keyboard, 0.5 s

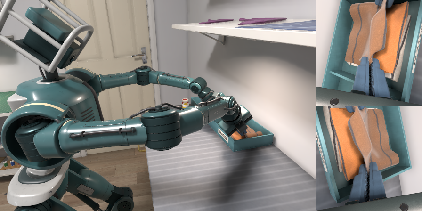R 304 432 702, 50 76 42, 79 -60 14, 4. L 287 434 806, 62 73 -30, -78 60 -15, 4. Base. Camera 498, -3 39 92, 100 7 0

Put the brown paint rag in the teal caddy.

R> a3 f5 i1 l2 z11 L> a3 f5 l2 z11
